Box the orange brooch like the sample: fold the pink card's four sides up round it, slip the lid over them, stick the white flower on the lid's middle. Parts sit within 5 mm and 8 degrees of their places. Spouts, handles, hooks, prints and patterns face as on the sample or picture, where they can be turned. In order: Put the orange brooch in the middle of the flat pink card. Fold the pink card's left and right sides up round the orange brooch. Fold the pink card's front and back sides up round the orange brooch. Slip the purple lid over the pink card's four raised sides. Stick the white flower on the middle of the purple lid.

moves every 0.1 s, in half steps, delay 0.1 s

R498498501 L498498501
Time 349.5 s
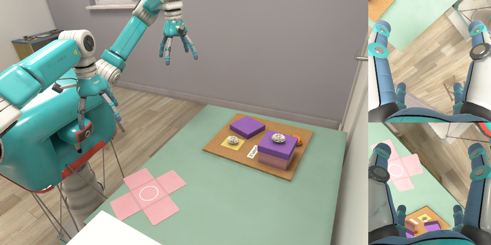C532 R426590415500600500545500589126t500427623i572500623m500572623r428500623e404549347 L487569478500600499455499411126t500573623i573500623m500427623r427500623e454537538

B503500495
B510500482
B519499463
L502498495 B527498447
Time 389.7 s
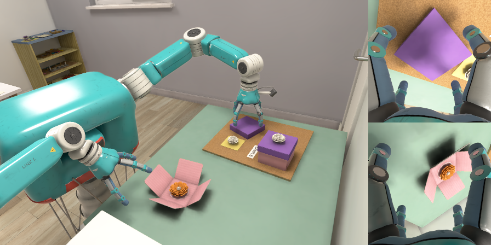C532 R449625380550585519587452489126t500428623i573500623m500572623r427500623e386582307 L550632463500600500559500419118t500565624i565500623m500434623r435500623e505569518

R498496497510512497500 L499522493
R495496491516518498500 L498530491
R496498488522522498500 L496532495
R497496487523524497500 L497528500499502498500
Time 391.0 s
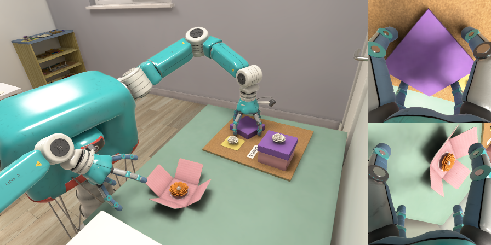C532 R448625377558577525578456456126t500428623i573500623m500572623r427500623e377589303 L550641461500600500559500419109t500561624i561500623m500438623r438500624e507568516

R499498493526520497500 Lt500495500i488500500m500512500r511500500
R501498494529520498500 Lt500505500i495500500m500504500r503500500
R500500497530520497500 Lt500497501i485500500m500514500r514500500
R502502499530520497500 Lt500488500i475500498m500524498r524500498
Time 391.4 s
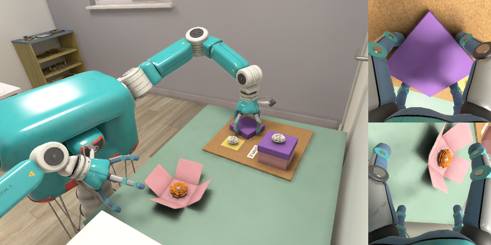C532 R448625376563572531571464439126t500428623i573500623m500572623r427500623e372595301 L550641461500600500559499419096t500555624i553500623m500446623r445500623e507568516

R502502499532518498500 Lt500484500i471500497m500528497r529500497
R503502500532516498500 Lt500486500m500528497
R503502500532516495500 L498496501
R504502502532516495500 L498486501
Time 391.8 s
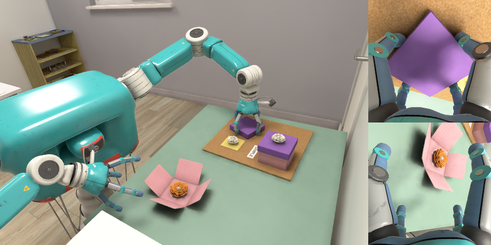C532 R449625375568562538561480423126t500428623i573500623m500572623r427500623e367604300 L550641461500600500559500419093t500554624i551500623m500448623r447500623e507568516

R501502502533516497500 L498474501
R502502503532516498500 L500462500
R504502502532516498500 L500454500
R504502502533516497500 L500456500
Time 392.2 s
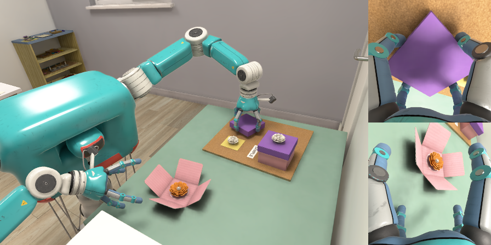C532 R450626376575551543550499414126t500428623i573500623m500572623r427500623e362615301 L550637461500600500559499419093t500554624i551500623m500448623r448500623e506568516

R501502502530516497500 L498466501
R501500502518510496500 L498480501
hold
R500498500500500500500
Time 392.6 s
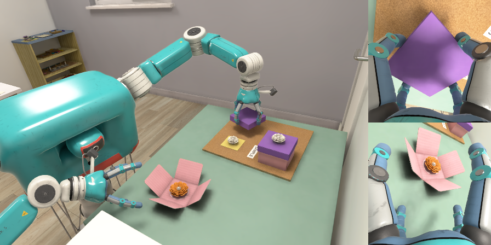C532 R451626376580541544541516410126t500428623i573500623m500572623r427500623e358625304 L550630461500600499558499419093t500554624i551500623m500448623r448500623e505567517

hold
hold
R498498501504502499500 L496478495501498502500
R500498503512506499500 L489460486501496502500
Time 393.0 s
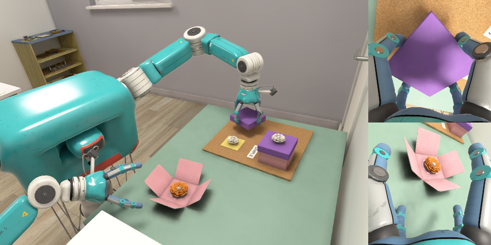C532 R451626376580540544541517410126t500428623i573500623m500572623r427500623e358626304 L549628461500600500559500419093t500554624i551500623m500448623r448500623e506567517

R501498502514508499500 L474460460499492506500
R502500503517508499500e491526512 L461472437499486511500
R502502503520510497500 L451484421498482514500
R501502502522510498500 L447494417498482514500
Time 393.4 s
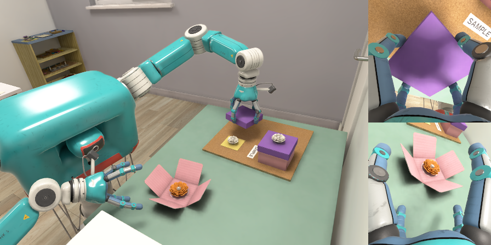C532 R452626376583534544536527411126t500428623i573500623m500572623r427500623e357630306 L543622451494600499565503424093t500554624i551500623m500448623r448500623e507565513

R501502502523510497500 L446498418498482514500
R504502502523512497500 L445498416495482514500
R502502503524512499500 L445498416495482514500
R501500504524512499500 L446498418498482514500e513482439
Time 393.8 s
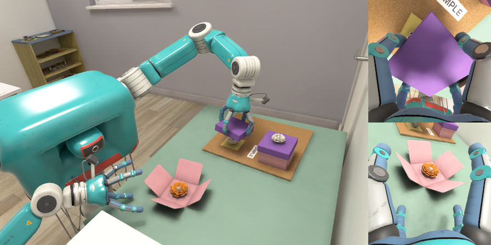C532 R453627376588524542528544415126t500428623i573500623m500572623r427500623e353643314 L530622430483598495575510434093t500554624i551500623m500448623r448500623e513561498

R502500503523512497500 L447498417498482514500e511482436
R502500503523512497500 L446498415497480515500e511490436
R502502503523512497500 L447498417497480515500i474499496r526499497e509494437
R502502503522510498500 L446498418498482514500e506494437
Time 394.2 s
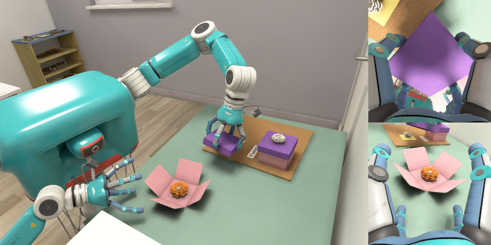C532 R453627377591517538522557421126t500428623i573500623m500572623r427500623e351651320 L520622413474596492581517444093t500554624i551500623m500448623r448500623e515558487

R501500502519510498500 L446500418497482512500e503496436
R501500502516508498500 L453506427497484512500e503500442
R501500504514506499500 L469516453497490510500
R501498504512506499500e496526536 L486522478498494504500
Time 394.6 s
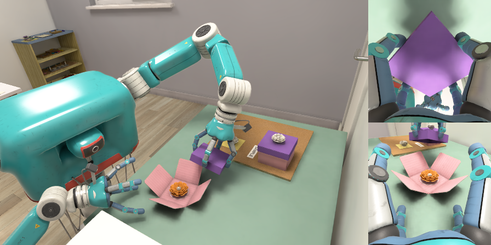C532 R454628377594511534518567428126t500428623i573500623m500572623r427500623e349658328 L509623396466593487585525454093t500554624i550500623m500448623r448500623e516557473

R500498503507504499500 L493516495
R498498501 L497504500
hold
Li474499496r526499497
Li474499496r526499497
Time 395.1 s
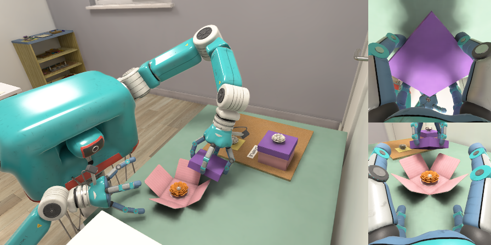C532 R454628377594509532517570431126t500428623i573500623m500572623r427500623e349662333 L508627394465593486586526455093t500554624i550500623m500448623r448500623e516559470

Li474499496r526499497
Rt500488493i510500495 Li474499496r526499497
Rt500485491 Li474499496r526499497
Rt500485491i510500495 Li474499496r526499497
Rt500488491i510500494 Li474499496r526499497
Rt500492494i509500494 Li474499496r526499497
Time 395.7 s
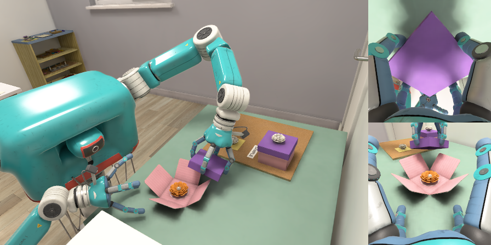C532 R454628377594509532517570431126t500414615i581500619m500572623r427500623e349662333 L508627395465593486586526455093t500554624i550500623m500448623r448500623e516559471

Rt500493495i508500494 Li474499496r526499497
Rt500495497i507500495 Li474499496r526498497
Rt500497498i507500494 Li474498496r526498497
Ri507500494 Li475498496r526498497
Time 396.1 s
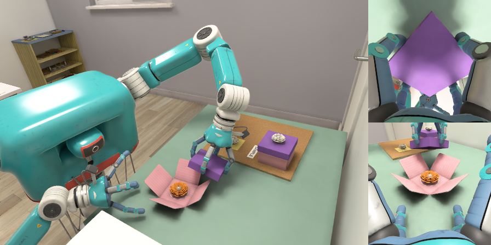C532 R454628377594509532517570431126t500404608i591500613m500572623r427500623e349662333 L508627395465593486586526455093t500554624i550500623m500448623r448500623e516559471

Li475498496r526498497
Li475498496r526498497
Li475498496r526498497
Li475498496r526498497
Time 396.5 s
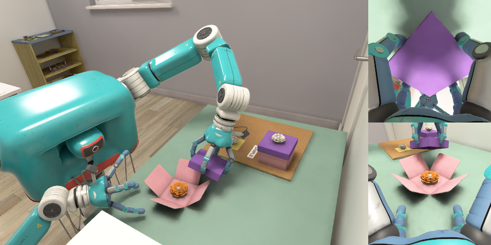C532 R454628377594509532517570431126t500403607i597500607m500572623r427500623e349662333 L508627395465593486586526455093t500554624i550500623m500448623r448500623e516559471

L494500499t500489500i478498497m500523498r522498498
L488504497t500491500i481498498m500521499r519498499
L485508497t500493500i483498498m500519499r517498499
L485508497i484498499m500517500r516498500
L488506497t500494501i485498500m500516500r515498500
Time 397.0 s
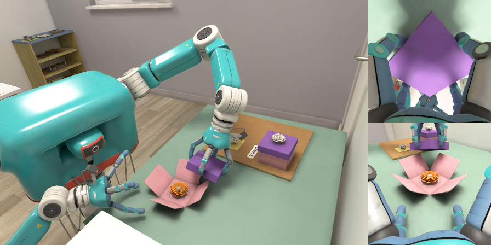C532 R454628377594509532517570431126t500403607i598500607m500572623r427500623e349662333 L506628394465593486586525455094t500555624i551500623m500448623r448500623e516559470

Lt500495501i486498500r514498500
Li486498500r514498500
Li486498499m500515500r513498500
Li486498499r513498500
R508492504 L496498501t500495500i487498499r513498500
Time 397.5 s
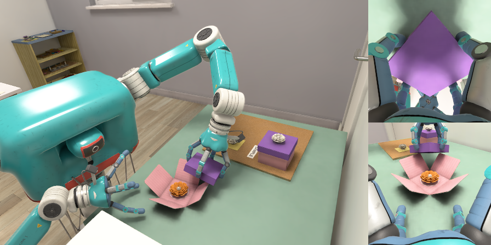C532 R454628377594509532517570431126t500403607i598500607m500572623r427500623e349662333 L504629393465593486586526455094t500555624i551500623m500447623r447500624e516559469

R522486508 L492502499500502500500i487498499r513498500
R535484513 L489504499501504502500i487498499m500514500r513498500
R540492515 L489504499i487498500r513498500
R534496514 L488500497500502500500i487498500r513498500
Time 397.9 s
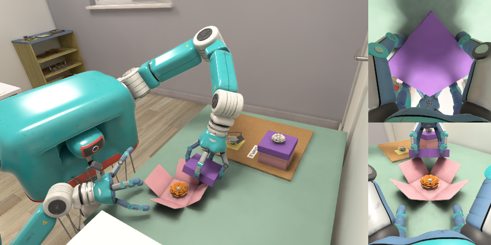C532 R460626379594509532517570431126t500403607i598500607m500572623r427500623e357662335 L503630393464592487585526454094t500555624i551500623m500447623r447500624e516559468

R526498510 L482498496i487498500r513498500
R521496507 L478494494i487498500r512498500
R519496508 L478488494i487498500r512498500
R520496510 L481484495i487498500r512498500
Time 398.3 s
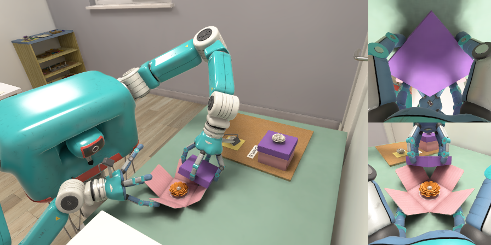C532 R465626380594509532517570431126t500403607i598500607m500572623r427500623e362662336 L500630392464593487585526454094t500555624i551500623m500447623r447500624e516559467

R519498508 L481484495501500502500i487498500r512498500
R518498506 L481486495i487498500r512498500
R518496506 L478486494i487498500r512498500
R516496508 L478488494i487498500r512498500
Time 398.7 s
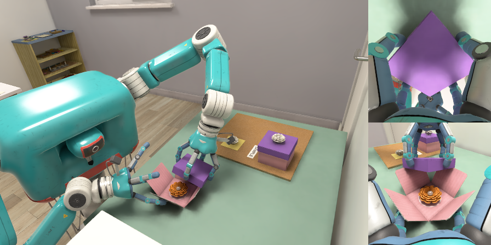C532 R470626382594509532517570431126t500403607i598500607m500572623r427500623e367662338 L495627390464592488584527454094t500555624i551500623m500447623r447500624e515557465

R515496506 L478488494i487498500r512498500
R514498505 L478490494i487498500r512498500
R512498506e512496499 L477490493498500501500i487498499r512498500
R511498507 L479490493498500504500i487498499r512498500
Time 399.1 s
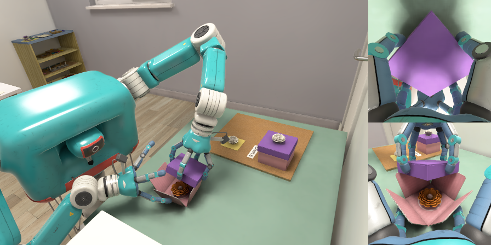C532 R473626383594509532517570431126t500403607i598500607m500573623r427500623e369662339 L491626389464592488584527454094t500555624i551500623m500447623r447500624e514556464

R508498504 L486490495496500508500i487498499r512498500
R505496503 L490490497496500511500i487498500r512498500
R504496502 L492490499495500514500i487498500r512498500
R504498502 L492492499496500511500i487498500r512498500
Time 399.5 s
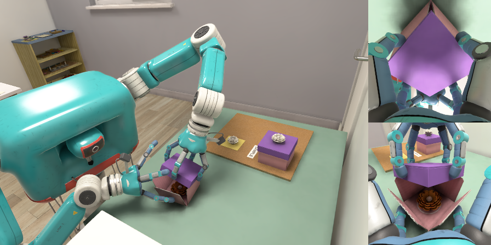C532 R475626384594509532517570431126t500403607i598500607m500573623r427500623e371661339 L488624388459590486583530453094t500555624i551500623m500447623r447500624e515557464

R504498502 L492496499i487498500r512498500
R502496503 L493500501i487498500r512498500
R502496503 L493500501i487498500r512498500
R504498502 L493500501i487498500r512498500
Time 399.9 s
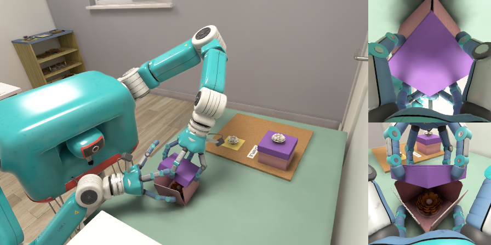C532 R476626384594509532517570431126t500403607i598500607m500573623r427500623e372661340 L486623387455588484581533452094t500555624i551500623m500447623r447500624e515558465

R504498502 L493500498i487498500r512498500
R502498503 Li487498500r512498500
L497498500i487498500r512498500
Li487498500r512498500
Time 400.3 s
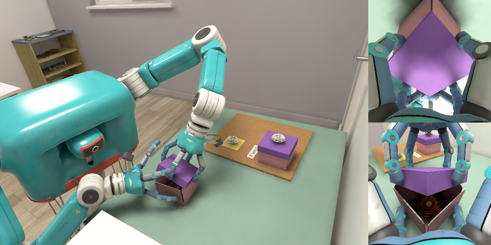C532 R477626384594509532517570431126t500403607i598500607m500573623r427500623e373661340 L485624387455588484581533452094t500555624i551500623m500447623r447500624e515558464

Li487498500r512498500
Li487498500r512498500
L497498502500502500500i487498500r512498500
R501496504 L494498502502504499500i487498500r512498500
R502496506 L494498502502506496500i487498500r512498500
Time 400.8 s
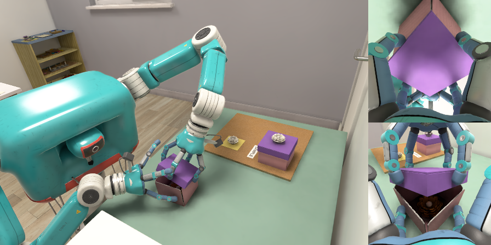C532 R477626385594509532517570431126t500403607i598500607m500573623r427500623e373661340 L485624387455588485581533452094t500555624i551500623m500447623r447500624e515558464

R504498505 L496496501502506493500i487498500r512498500
L496496501502504493500i487498500r512498500
Li487498500r512498500
Li487498500r512498500
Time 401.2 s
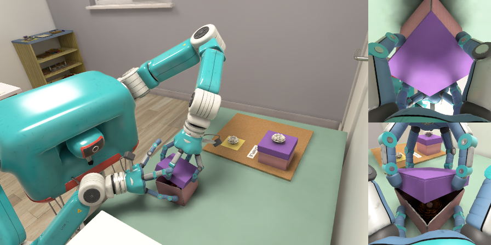C532 R477626385594509532517570431126t500403607i598500607m500574623r427500623e373661341 L485624387458590488581531450094t500555624i552500623m500447623r447500624e514556462

Li487498500r512498500
Li487498500r512498500
L496498501502500496500i487498500r512498500
L492500499503500488500i487498500r512498500
R501496502 L489500499504500482500i487498500r512498500e481470482
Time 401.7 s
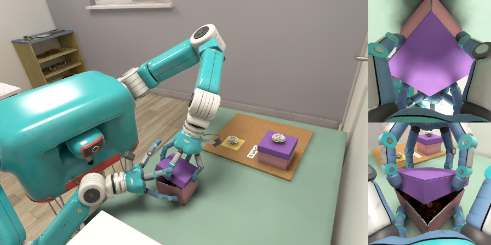C532 R478626385594509532516570431126t500403607i598500607m500574623r427500623e373661341 L484624387459591489581530450094t500555624i552500623m500447623r447500624e514556462

L489498499505500481500i487498500r512498500e478470479
L490498497505500481500i487498500r512498500
L492500499505500481500i487498500r512498500
L492498499505500481500i487498500r512498500
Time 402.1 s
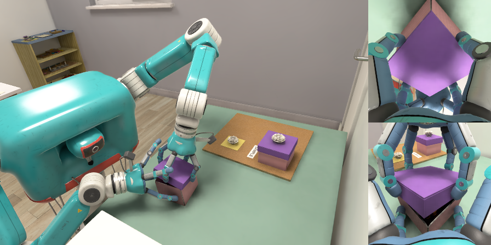C532 R478626385594509532516570431126t500403607i598500607m500574623r426500623e374661341 L483625387474596493585519451094t500555624i552500623m500447623r447500624e509549456

L492500499505500481500i487498500r512498500
L492502499505500483500i487498500m501514500r512498500
L493502501505502486500i487498500m501514500r512498500
L496504501503502488500i487498499m501514500r512498500
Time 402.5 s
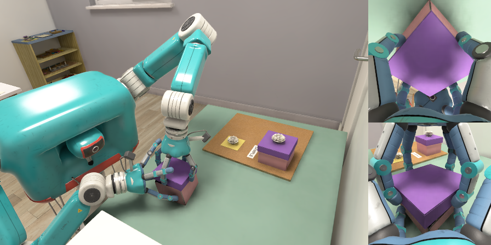C532 R478626385594509532517570431126t500403607i598500607m500574623r426500623e374661341 L482625386487599496587509452094t500555624i552500623m500448623r447500623e505545452

L496504501503500488500i486498499m501514500r513498500
L496502501504500492500i486498499m501514500r513498500
L496500501502500496500i486498500m501514500r513498500
Li486498500m501513500r513498500
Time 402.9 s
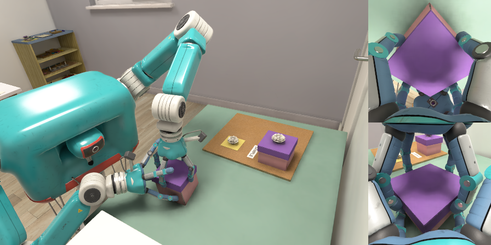C532 R478626385594509532517570431126t500403607i598500607m500574623r426500623e374661341 L481627386494600498587504451094t500555624i552500623m500448623r447500623e503543450

Li486498500m501513500r513498500
R498498501 Li486498499m501513500r513498500
L498500501i486498499m501513500r513498500
L498502501502500499500i486498499m501513500r513498500
L498506501502500496500i486498500m501513500r514498500
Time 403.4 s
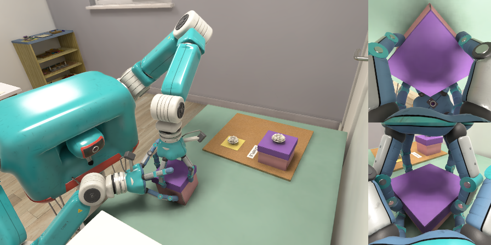C532 R478626385594509532516570431126t500403607i598500607m500574623r426500623e373661341 L481627386495600498588503452094t500555624i552500623m500447624r447500623e502543449

L498506501502500493500i486498500m501513500r514498500
L497506502i486498500m501514500r514498500
L497506502502502496500i486498500m501514500r514498500
L498506501i486498500m501513500r513498500
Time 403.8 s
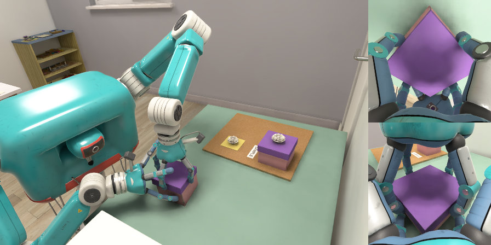C532 R478626385594509532517570431126t500403607i598500607m500574623r426500622e373661341 L481629386499600499588501452094t500555624i552500623m500447624r447500623e501543447

L500506500i486498500m501513500r513498500
R498496501 L500506500i486498500m501513500r513498500
R496496501 L500502500i486498500m501514500r514498500
R492496499 L500500500i486498500m501514500r514498500
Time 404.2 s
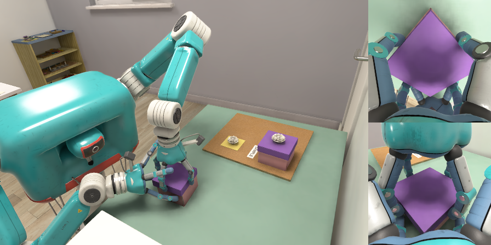C532 R478626385594509532517570431126t500403607i598500607m500574623r426500622e373661341 L481630386500600500587500451094t500555624i552500623m500447624r447500623e501543446

R492498499 L501498502i486498500m501514500r514498500
R492498499 L501498502i486498500m501514500r514498500
R492498499 Li486498500m501514500r514498500
R488498497 L500498500i486498500m501514500r514498500
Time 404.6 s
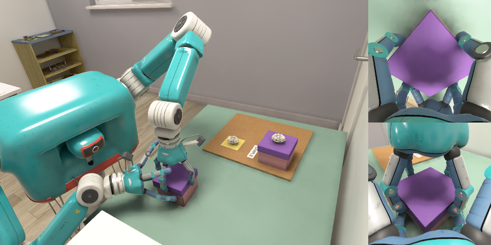C532 R476626385594509532517570431126t500403607i598500607m500573623r427500623e372661340 L482631386500600500587500451094t500555624i552500623m500447624r447500623e501544446

R478500494 L500500500i486498500m501514500r514498500
R474500493 Li486498499m501514499r514498500
R473500491 Li486498499m501514499r514498500
R473498491e472500487 L501502502i486498500m501514500r514498500
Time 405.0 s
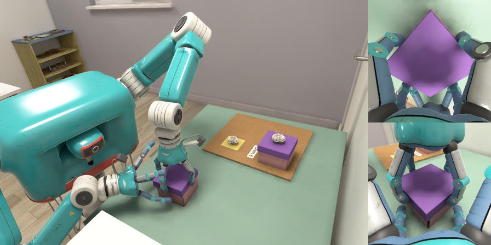C532 R472626384594509532517570431126t500403607i598500607m500573623r427500623e368662339 L482631386500600500587500451094t500555624i552500623m500447623r447500623e501544446

R471494492e473498485 Li486498500m501514500r514498500
R471492492 L498502501i486498500m501514500r514498500
R473492491 L498504501i486498500m501514500r514498500
R473490491 Li486498500m501514500r514498500
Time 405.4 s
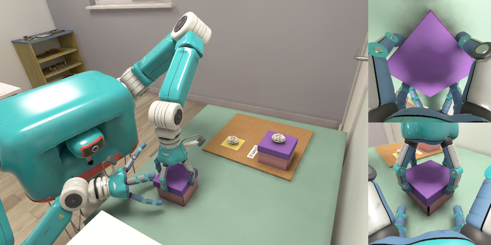C532 R465626381594509532517570431126t500403607i598500607m500573623r427500623e361662336 L482631386500600500587500451094t500555624i552500623m500447623r447500623e501544446

R474490493 L500506503i486498500m501514500r514498500
R478492494 Li486498500m501514500r514498500
Li486498500m501514500r514498500
Li486498500m501514500r514498500
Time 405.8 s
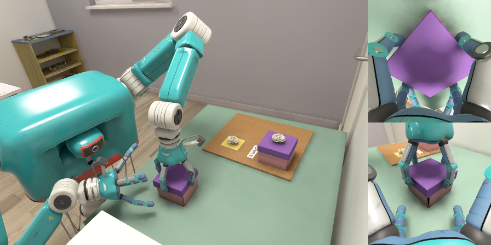C532 R460624380594509532517570431126t500403607i598500607m500573623r427500623e358662335 L482631386500600500587500451094t500555624i552500623m500447623r447500623e501544446

Li486498500m501514500r514498500
Li486498500m501514500r514498500
Li486498500m501514500r514498500
Li486498500m501514500r514498500
R502498499 Li486498500m501514500r514498500
Li486498500m501514500r514498500
Li486498500m501514500r513498500
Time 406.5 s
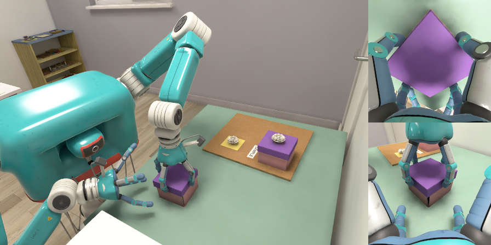C532 R460624379594509532517570431126t500403607i598500607m500573623r427500623e358662335 L482631386500600500587500451094t500555624i552500623m500447623r447500623e501544446

Li486498500m501514500r513498500
Li486498500m501514500r513498500
Li486498500m502514500r514498500
L498502501504500505500i486498500m502514500r514498500
L500498500505500509500i486498500m502514500r514498500
L501498502503500508500i486498500m502514500r513498500
L501500502i485498500m502514500r513498500
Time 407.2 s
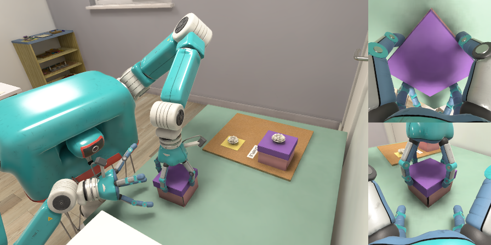C532 R461624379594509532517570431126t500403607i598500607m500573623r427500623e358662335 L482631386497600501587504451094t500555624i552500623m500447623r447500623e502545446

L502500499i486498500m502514500r514498500
Li486498500m502514500r514498500
L501504502499500496500i486498500m502514500r513498500
L501506502497500492500i485498500m502514500r513498500
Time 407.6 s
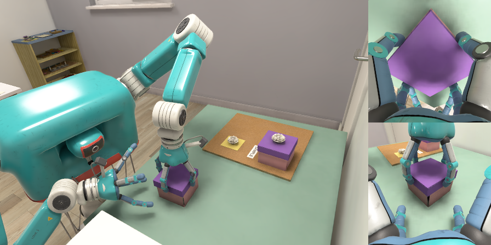C532 R460624379594509532517570431126t500403607i598500607m500573623r427500623e358662335 L482631386496600502587504451094t500555624i552500623m500447623r447500623e502545446

L501506502496500495500i485498500m502514500r514498500
Li485498500m502514500r514498500
Lt500496501i485498500m502514500r514498500
Li485498500m502514500r514498500
